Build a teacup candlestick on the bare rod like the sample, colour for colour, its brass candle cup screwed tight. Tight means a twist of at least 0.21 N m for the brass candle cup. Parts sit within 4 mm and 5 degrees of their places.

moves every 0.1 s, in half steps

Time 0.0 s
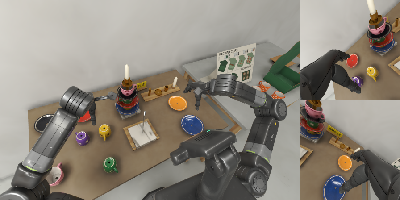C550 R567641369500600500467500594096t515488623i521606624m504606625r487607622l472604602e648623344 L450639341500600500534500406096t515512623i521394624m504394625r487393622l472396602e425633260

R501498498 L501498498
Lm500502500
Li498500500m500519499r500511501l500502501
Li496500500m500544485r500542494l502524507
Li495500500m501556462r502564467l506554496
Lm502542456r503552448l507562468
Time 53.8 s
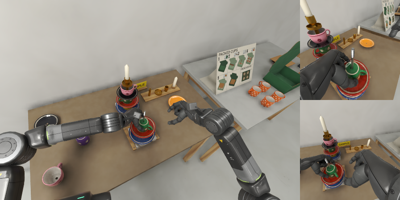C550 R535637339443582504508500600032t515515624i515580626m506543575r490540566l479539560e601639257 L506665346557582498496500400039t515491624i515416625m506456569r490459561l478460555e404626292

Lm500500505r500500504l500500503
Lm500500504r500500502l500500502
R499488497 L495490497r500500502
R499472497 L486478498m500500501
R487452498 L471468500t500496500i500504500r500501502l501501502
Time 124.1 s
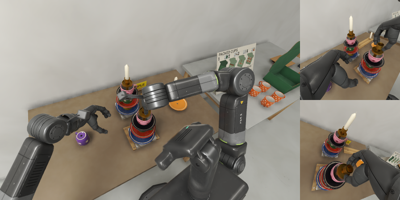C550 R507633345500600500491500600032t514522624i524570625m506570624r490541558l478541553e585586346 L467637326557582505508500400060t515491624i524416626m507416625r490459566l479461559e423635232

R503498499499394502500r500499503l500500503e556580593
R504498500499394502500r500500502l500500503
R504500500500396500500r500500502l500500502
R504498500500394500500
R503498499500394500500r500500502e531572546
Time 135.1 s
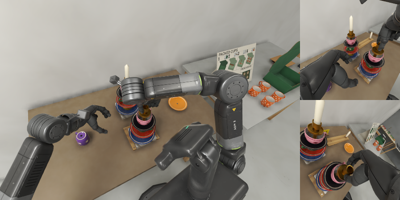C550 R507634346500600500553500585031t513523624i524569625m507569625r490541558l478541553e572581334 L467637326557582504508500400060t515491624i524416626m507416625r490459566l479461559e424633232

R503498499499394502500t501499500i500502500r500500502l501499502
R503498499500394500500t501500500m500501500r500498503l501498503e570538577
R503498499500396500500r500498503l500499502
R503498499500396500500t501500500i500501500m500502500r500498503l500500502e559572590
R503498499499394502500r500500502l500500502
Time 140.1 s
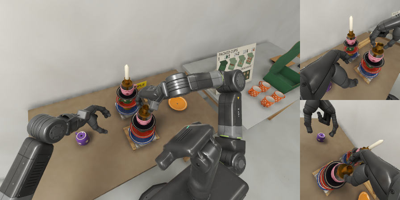C550 R507633346500600500416500554033t515523624i524571625m506571625r490540565l478540558e598605365 L467637326557582504508500400060t515491624i524416626m507416625r490459566l479461559e424633231

R503498499500394500500l500500501e513570539
R501498498500398500500t500502500i500499500m500498500l500499502
R501498498499420502500t500505500i500497500m500496500
R503498499499448502500m500496500e465560528
R503498499500488500500t500504500i500497500m500496500e472542518
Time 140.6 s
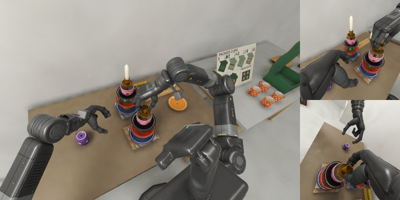C550 R507633346500600500401500483027t515526624i524569625m506568625r490540566l478539560e597621372 L467637326557582504508500400060t515491624i524416626m507416625r490459566l479461559e424633231

R502500501500522500500t500504500i500497500m500496500
R503498499501560498500t500499500i500497501m500496500
R504498497501588498500i500497501
R502498496500602500500t501504499i499500500m500499499
R503500499502606501500t501509498i499498499m500496498r500500498l501501498
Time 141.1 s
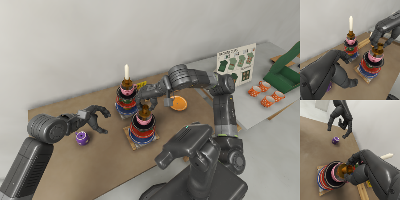C550 R507634346500600499406501534025t515526624i524566626m506566626r490540566l478539560e596615370 L467637326557582504508500400060t515491624i524416626m507416625r490459566l479461559e424634231

R503500499502606501500t501513497i499497498m500494498r500500497
R503498499500606500500l501501497
R500498500500608500500i499495499r500500497e438432449
R500498500501608498500r500500497l500500498e435434441 Le499502502
R502498501501606498500r500500497l500500498e438432429
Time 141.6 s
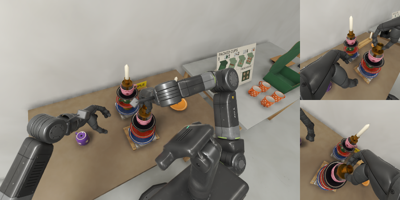C550 R507634345500600500470500595023t514528624i523566625m507565625r490540562l479540556e585598358 L467637326557582505508500400060t515491624i524416626m507416625r490459566l479461559e424633231

R502498501500608500500
R502498501500608500500t503511497i500496499r500500497l500501498e437450426
R502498501501606498500e441454419
R502498501501606498500e443452405
R502498501500602500500t502509498i499498499m499496498r500500498l500500499e443460400
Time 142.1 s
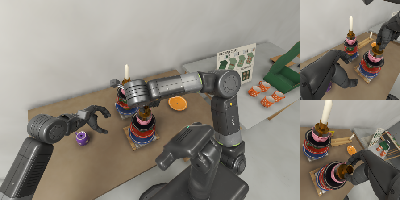C550 R507634345501600500558500582023t514527624i524566625m507565625r490540559l479541554e570585339 L467637326557582504508500400060t515491624i524416626m507416625r490459566l479461559e424634232

R502496501501586503500t501503500i500499500m500499500r500501500e451472411
R504496502499560502500t500499500i500501500m500501500r500500501l500500501e463486434
R504498502499514502500t500498500i500501500m501501500e488496479
R503498499500470500500t500498500i500502500m500502500e513504524
R504498500500432500500t500498500i500503500m500502500
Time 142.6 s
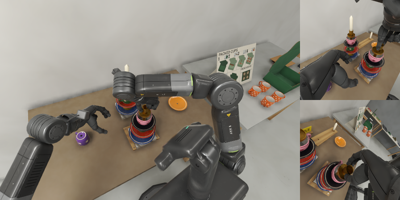C550 R507634346500600500581500558027t513525624i524567625m507567625r491540559l478541554e565581328 L467637326557582504508500400060t515491624i524416626m507416625r490459566l479461559e424633232

R504498500499408502500t500497500i500503500m500504500
R503498499500396500500m500503500e566512562
R502498496500394500500
R502500501500394500500t501500500i500501500m500502500r500500502l501499502
R503498499499394502500m500501500r500500504l501498503e571542580
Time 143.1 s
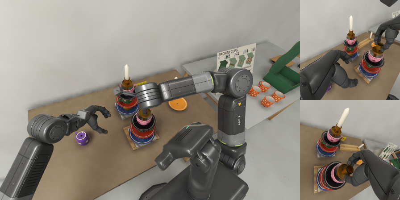C550 R507634346500600500510500600033t513522624i524570625m507571626r491540560l478541555e581584342 L467638326557582504508500400060t515491624i524416626m507416625r490459566l479461559e424634232

R504498497499394502500t502500500l500499504e564562590
R503498499500396500500r500500504l500499503e556580593
R504500502500396500500
R503498499500394500500l500500501
R503498499499394502500r499500501
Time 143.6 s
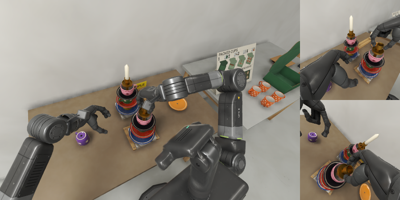C550 R507634346501600500427501568034t515522624i524571625m507571626r491540565l479539559e596602362 L467638326557582504508500400060t515491624i524416626m507416625r490459566l479461559e424634232

R503498499499394502500l500500501
R504498500500396500500i500501500e515568538
R503498499500400500500t500502500i500498500m500497500r500500501
R501496498499420502500t500505500i500496500m500494500
R501498498499446502500e464564529
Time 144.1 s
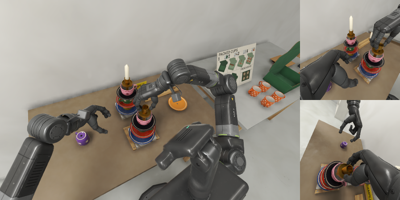C550 R507634346500600500400500490030t515524624i524569625m507569626r490540566l478539560e599618371 L467637326557582504508500400060t515491624i524416626m507416625r490459566l479461559e424634231

R503498499502472501500t500504500i500496500m500495500e466552520
Rt500499500i500496500m500499500
Rt500503499i500499500m500498499
Rt500508498i499498499m499497498r500500498l501500498
Rt501510498i499497499m499495498r500500497
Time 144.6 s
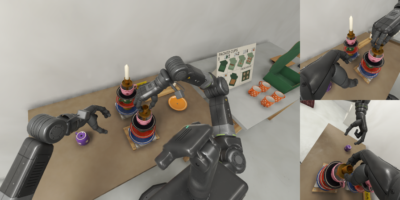C550 R507634346500600500402500478024t515527624i524566625m506565625r490540566l479539560e594624374 L467637326557582504508500400060t515491624i524416626m507416625r490459566l479461559e424634232

R503498499500508500500l501501497
R503498499500522500500i500496499m500495498r500500497
R503498499500546500500m500494498r500500497l501500497
R503500499500576500500t501509498i499495499l500500498
R503498499500596500500r500500497l500500498
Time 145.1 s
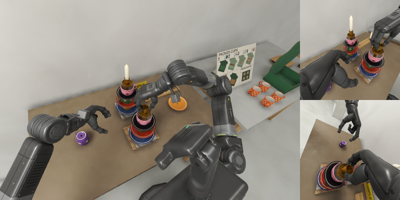C550 R507634346500600500400500508022t515528624i524566625m506565625r490540561l479540555e597620372 L467637326557582504508500400060t515491624i524416626m507416625r490459566l479461559e424634232

R503498499500606500500l500500498
R503500499500608500500t501510498r500501497l500501498
R501500498500606500500l500501498e457428455
R503498499500606500500r500501498l500501498
R502498501500608500500
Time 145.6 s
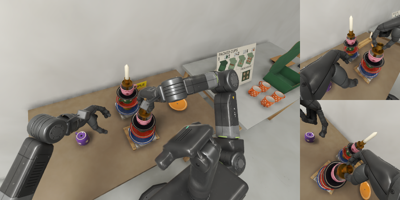C550 R507634346500600500446501584022t515528624i523566625m506564625r490541558l478541552e589603362 L467637326557582504508500400060t515491624i524416626m507416625r490459566l479461559e424634232

R502500501500606500500e438434435
R502498501500606500500r500501499l500501499e438438429
R503498499502606501500
R503500499500606500500e434460429
R502500501500606500500t501511497r499501499e443450411
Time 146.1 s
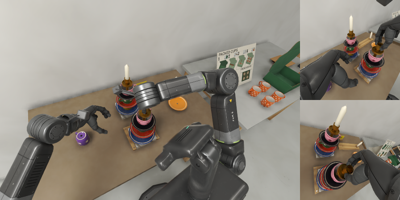C550 R507634346500600500533500594022t514527624i523565625m506564625r490542556l478542551e574590346 L467638326557582504508500400060t515491624i524416626m507416625r490459566l479461559e424634232

R503498499500608500500e446450395
R503498499502594501500t501506499i500498500m500498500r500501500e447466402
R502498501500576500500t501500500i500499500m500499500r501499500e454480419
R504498502500538500500t500499500i500501500m500501500
R504498500500492500500t501498500i500502500m500501499e501500503
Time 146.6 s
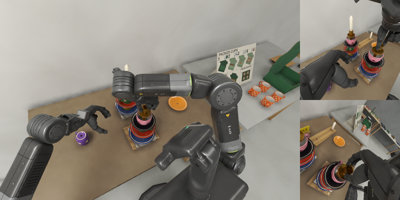C550 R507634346500600500586500550024t514526624i524566625m506566626r491542556l478542551e563581326 L467637326557582504508500400060t515491624i524416626m507416625r490459566l479461559e424634232

R504500500500448500500t501498500i500503500m500502499e529504538
R504498500499418502500t500497500i500503500m500503500
R503498499499400502500t500496500m500504500e563504554
R504498497500394500500t500497500e569516566
R503498499500394500500t500499500i500501500m500502500r500500503l500499502
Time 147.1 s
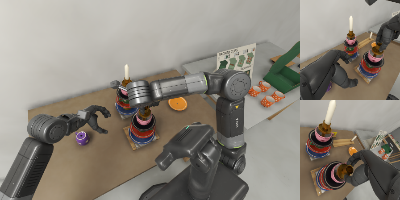C550 R507634345500600500536500593033t514522624i524569625m506570625r491541556l478542551e576582337 L467637326557582504508500400060t515491624i524416626m507416625r490459566l479461559e424634232

R502498501499396502500i500502500r499499503l500499503
R503498499499394502500t501501500m500501500r499499507l501498506e568550581
R504498497500394500500l500499504e561570591
R503498499500394500500r500500503l500500503e553584589
R502498501499396502500r500500502l500500502
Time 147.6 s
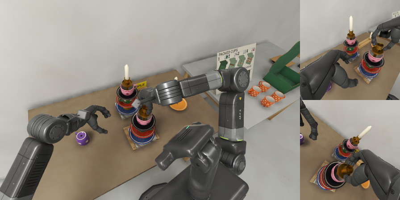C550 R507634345501600500448501585034t515522624i524571625m506571625r490540563l478540557e592596357 L467637326557582504508500400060t515491624i524416626m507416625r490459566l479461559e424634232

R503498499499396502500r500500502
R504498500501394503500
R504498500502394501500r500500502l501500501e526572543
R502498501500396500500
R501498498500410500500t500505500i500495500m500496500l501499501
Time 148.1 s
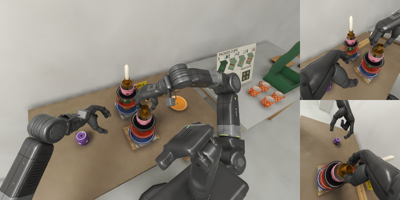C550 R507633346500600500401500511034t515522624i524571625m506571625r490540566l479540559e600614369 L467637326557582504508500400060t515491624i524416626m507416625r490459566l479461559e424634231

R501500498499432502500e470558526
Rt500505500i500495500m500496500e467554522 Le500504504
R503500499500504500500t500501500i500496500m500496500
R503498499501542498500t500502500i500499500m501500500
R504500500501578498500t500506498i500498499m500499499r500500499l500500499
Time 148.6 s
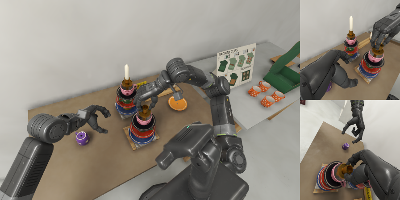C550 R507634346500600500400500493025t515526625i524566626m506566625r490540566l479539559e596622373 L467637326557582504508500400060t515491624i524416626m507416625r490459566l479461559e424634232

R503500499500598500500t501508498i499497499m500499499r500500497l500500497
R503498499500604500500t501508498i499495499m500496499l501500497
R501498498500606500500t503508499m500496499r500500497
R501498498500606500500t503509498i499494498m500496499r500500497l501501497e457428455
R501498498502606501500t503510498i499494498m500496499
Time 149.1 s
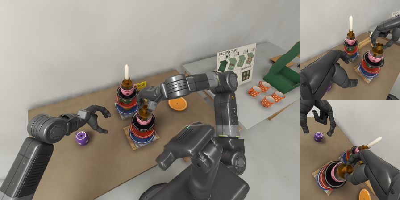C550 R507634346500600499431501572023t514527624i524566625m506565625r490540562l479539556e592606365 L467637326557582504508500400060t515491624i524416626m507416625r490459566l479461559e423634232

R501498498500606500500t503511498r500500497
R501498498501606498500r500500497l500500498e436434434
R500498500501608498500l500500498e437436428
R502496501501610498500t504512497r500501497
R502498501500606500500e437458428
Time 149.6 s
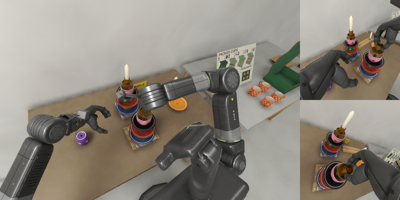C550 R507634345500600500516500599023t514527624i524565625m506565625r490540558l479540552e577591350 L467637326557582505508500400060t515491624i524416626m507416625r490459566l479461559e424634232

R502498501500606500500l500501499e443452409
R502498501500606500500e446450395
R502496501500596500500t502506499i500497500m500498500e446464404
R502496501499576502500t500500501i500500501m500499500l500499501e454478419
Rt500499500i500501500m500501500
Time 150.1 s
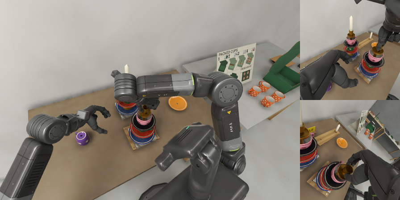C550 R507634346500600500583500555024t514526625i524565625m506565625r490541557l479541552e564581328 L467637326557582504508500400060t515491624i524416626m507416625r490459566l479461559e423634232

R502498501500494500500t500498500i500502500m500502500e500502500
R503498499500450500500t500498499i500503499m500502499e527506537
R504498497500418500500t500497500i500503500m500503500
R504500497499400502500t500497500i500503500m500503500e564504552
R503498499500394500500e569514566
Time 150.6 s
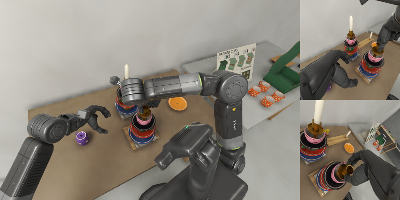C550 R507634346500600500553500585031t513523625i524569625m506569625r490541557l478540552e572581334 L467637326557582504508500400060t515491624i524416626m507416625r490459566l479461559e423634232

R503498499500394500500t501499500i500502500m500502500r500499502l500500503
R503498499500396500500r500501505
R503498499499396502500r500499505e568550581
R503498499499394502500t501500500i500501500l501500502e563570592
R504498502499394502500r500500502e555586590
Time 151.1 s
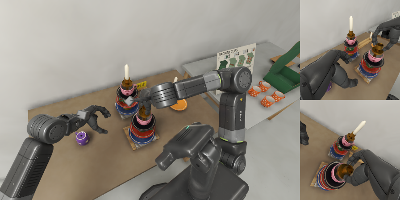C550 R507634345500600500465500594034t514522625i524571625m507571625r490540562l478540556e590591353 L467637326557582505508500400060t515491624i524416626m507416625r490459566l479461559e423634232

R504498500500394500500r500500502l500500502
R503500499500394500500r500500502l500500502
R503498499500394500500r500500502
R503498499500394500500r500500502l500500502e523574544
R503498499499394502500
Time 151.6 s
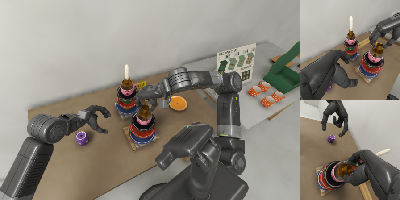C550 R507634346501600500404501529034t515522625i524571625m507571625r491540565l478539558e600611368 L467637326557582505508500400060t515491624i524416626m507416625r490459566l479461559e423634232

R503498499499408502500t500506500i500496500m500496500
R503498499500434500500e474560527
R503498499502462501500i500496500m500496500e466552520
R503498499500482500500t500504500i500496500m500496500
Rt500502499i499500500m499500500
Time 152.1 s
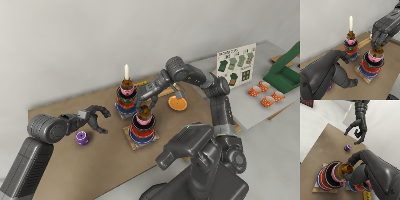C550 R507634346500600500402500479025t515527625i524567625m506567625r491540566l478540559e595624374 L467638326557582504508500400060t515491624i524416626m507416625r490459566l479461559e423634232

R503498499t500506498i499499499m500498499r500500499l501500499
Rt500511497i499497499m500497498r500500497l501500497
R501498498500504500500t500512497i500495499m500495498
R501498498500514500500r500500497
R501498498502532501500r500500497l500500498
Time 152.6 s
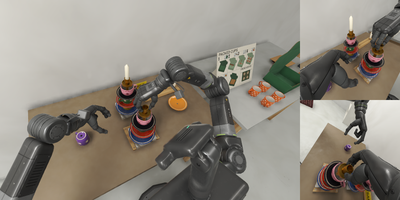C550 R507634346500600499402500482023t515528624i524566625m506566625r491540563l479540556e595624374 L467637326557582504508500400060t515491624i524416626m507416625r490459566l479461559e423634232

R503498499502562501500l500500498
R501500498500588500500r500500497l500501498
R501500498500602500500
R500498500500606500500t503510498r499500497l500501498
R500498500500608500500
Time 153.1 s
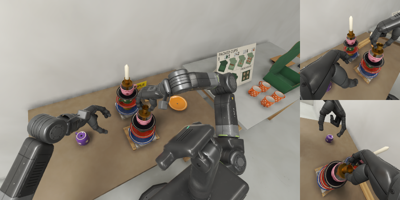C550 R508634345500600500414500551022t514528624i524566625m506566624r491540559l479541554e595611368 L467637326557582504508500400060t515491624i524416626m507416625r490459566l479461559e423634232

R500498500500606500500e450428452
R502498501500608500500m500497499r500501499l500501498
R502498501500608500500e435436441
R502500501501608498500e436436430
R502498501501608498500r500502499
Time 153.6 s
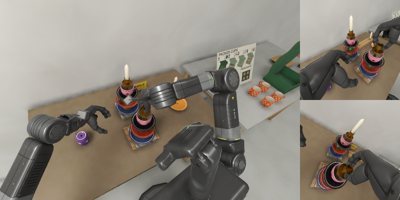C550 R507634345500600500488500599022t514528624i524565625m506565624r490541557l478542551e582595355 L467638326557582504508500400060t515491624i524416626m507416625r490459566l479461559e423634232

R502498501500608500500e432458433
R502500501500606500500e440454421
R504498502500608500500e444448403
R504498502498604499500t503509498i499498500m500498500r500501500e444458398
R502498501498588499500t501503500i500499500m500499500r500501500e450472410
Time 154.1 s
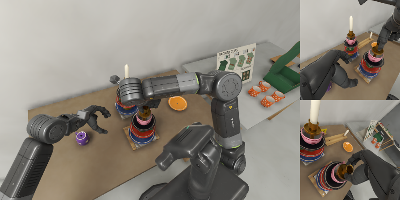C550 R507634345500600500571499570023t514528624i524565625m506565624r490542556l478542551e567583334 L467637326557582504508500400060t515491624i524416626m507416625r490459566l479461559e423634232

R502498501499560502500t500499500i500501500m500501500r500499500e462486436
R504498502499516502500t500499500i500501500m500501500r500499500e488496479
R504498500499472502500t500498500i500502500m500502500e513506524
R503498499498432499500t500498500i500503500m500503500
R503498499500406500500t500497500i500503500
